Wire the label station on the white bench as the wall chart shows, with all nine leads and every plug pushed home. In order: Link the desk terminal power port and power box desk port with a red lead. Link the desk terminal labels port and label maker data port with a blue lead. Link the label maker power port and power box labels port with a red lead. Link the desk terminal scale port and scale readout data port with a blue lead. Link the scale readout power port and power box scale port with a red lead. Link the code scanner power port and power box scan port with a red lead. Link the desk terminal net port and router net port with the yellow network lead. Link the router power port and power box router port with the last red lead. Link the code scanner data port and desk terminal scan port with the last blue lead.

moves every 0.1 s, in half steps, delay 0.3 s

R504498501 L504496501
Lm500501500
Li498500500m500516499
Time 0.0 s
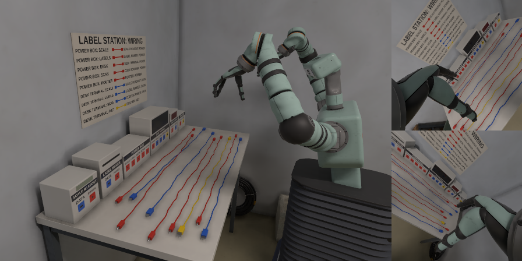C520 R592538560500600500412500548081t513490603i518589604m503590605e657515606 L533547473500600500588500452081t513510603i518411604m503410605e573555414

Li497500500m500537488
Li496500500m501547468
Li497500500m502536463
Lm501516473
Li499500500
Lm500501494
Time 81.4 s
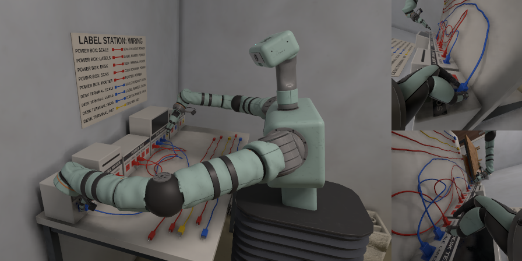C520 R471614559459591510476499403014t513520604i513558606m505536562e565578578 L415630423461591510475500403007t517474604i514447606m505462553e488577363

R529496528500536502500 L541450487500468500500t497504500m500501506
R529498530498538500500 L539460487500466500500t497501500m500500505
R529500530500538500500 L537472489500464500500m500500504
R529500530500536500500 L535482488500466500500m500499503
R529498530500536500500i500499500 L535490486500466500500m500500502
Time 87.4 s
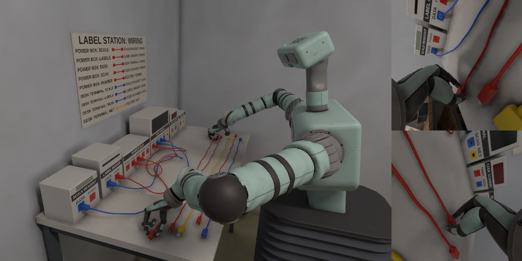C520 R535641605513590541404500530006t513526605i513553606m505536562e619568581 L472641405487590458595500470003t512472603i513449604m506463560e515570350

Rt500503499i501495498 Li501507498m500500497
Rt500507497i501491496m500500498
Rt501511496i502488495m500500497 Lm500500498
Rt501510497i502490496 Lm500500498
Rt501508498i502492497m500500497 Lt501494499i501505499m500500498
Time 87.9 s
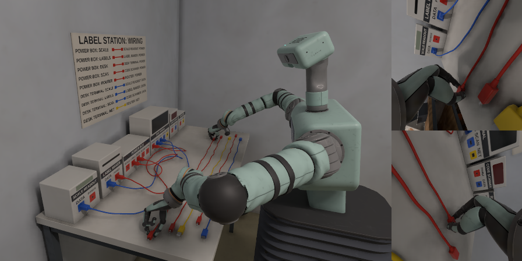C520 R535641605513590541404500530003t513527605i513549606m505536562e619568581 L472641405487590458595500470002t513471603i513450604m506463556e515570350

Rt501509497i502491496m500500497 Lt500497500i500502500
Rt501511497i501490497 Lt500498500m499500500
R500498498i501489496m500500497 Lt501496499i501503499m500500501
Lt501495498i501504498
R500494498t501508498i501492498m500500497 L500496498500502500500t501493498i501506498m500499500
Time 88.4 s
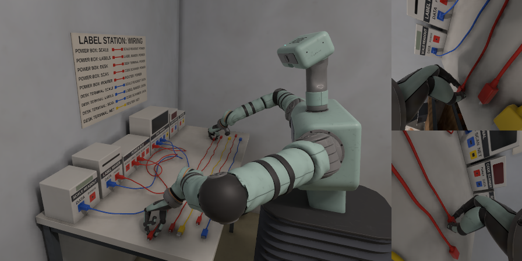C520 R535641605513590541404500530002t513528604i514549605m505537558e619568581 L472641405487590458595500470003t512472604i513449605m506463553e515570350

R498476491500498500500t501505499i501496499 L500482500500504500500t501493498i501507498
R495454485500494500500m500501499 L500462500500508500500t500496499i500504499m500500499
R487436469500486500500i501495498m500501501 L500452500500516500500t500499500i500502500
R480428454500478500500 L500448502500524500500m500501501
R473428440500472500500i501494498m500500501 L498450502502528500500t501497499i501503499m500500502
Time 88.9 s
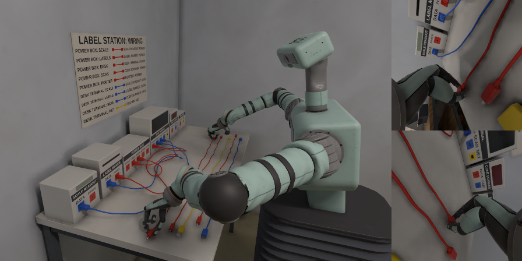C520 R534637604512590542404500528003t513527605i513549606m505537554e619566581 L471637406486590459594500467003t513471604i513449604m505462554e516567349

R468434431500468500500t501507498i501493498 L498452502502528500500m500500502e521466477
R463448424500468500500t501508497i501492497m500500499 L495454503500530500500e517466485
R458462419500468500500t501509497i501491497 L495456505500530500500m500500501
R455476412498468500500t501508498i501492498m500500498 L495462507500530500500t500497499
R456486410498468500500t500506498i501493498 L493468507500530500500
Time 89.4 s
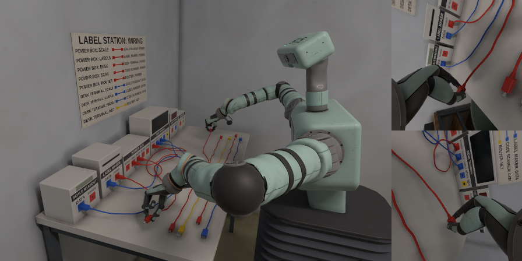C520 R527620590502590544400500505003t513528605i514549606m505537555e620559580 L470626406476590463584500446003t513471604i514449605m506463555e521560343

R456492408500468502500t500505499i501495499m500499500 L490474510502530500500
R456492408500470502500m500500501 L488480512502530500500
R454494410498470500500m500500502e438534494 L485486514500532500500
R454494410498468500500e435532490 L483492513500532500500
R456494410500468502500i500493498e434530485 L483494513500530500500t500496499i500505499
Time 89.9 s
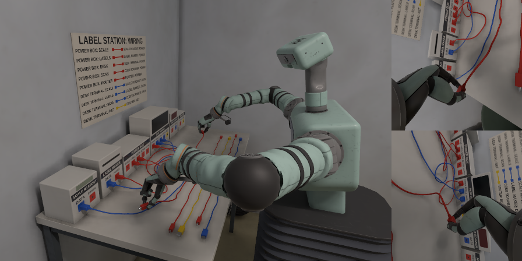C520 R513616563488590542404500472003t513528604i513549606m505537554e607568581 L467617410466590473563500422003t513471604i514449604m506463556e526554339

R458496411500470502500i500494498 L485494515500530500500t500494499i500506499m500500499
R456494410500470500500 L485494515502530500500t501493498i501507498
R456496410500470500500 L485494515502532500500t501492498i501508498m500500498
R455500412498470502500 L485496514500532500500t501491497i501509497
R455502412498468502500t501506498i501493498 L487500514500530500500i501509497
